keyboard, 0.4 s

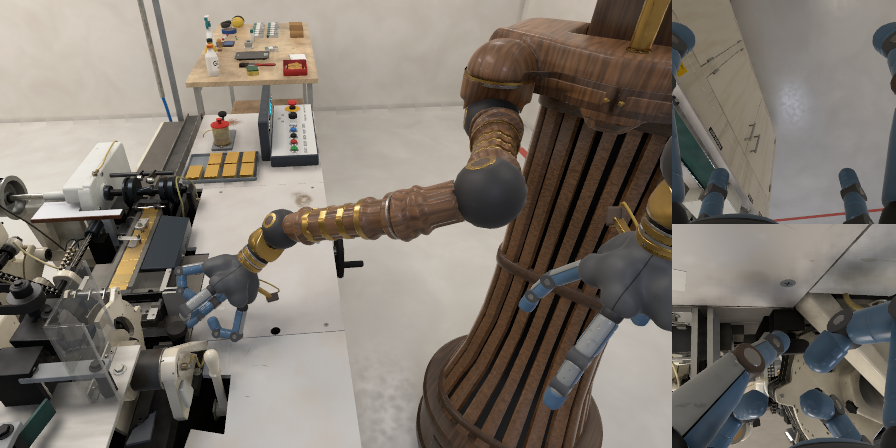R -311 717 650, -71 64 -29, -20 -58 -79, 20, tips 0 -6 182, 34 0 132, 0 34 132, -34 0 132. L 348 477 378, -3 100 0, 80 2 59, 195, tips 0 110 179, 110 0 179, 0 -110 179, -110 0 179. Camera 764, 0 58 81, 100 0 0

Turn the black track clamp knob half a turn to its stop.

R> d1 s1 x17 thumb 0 5 -3
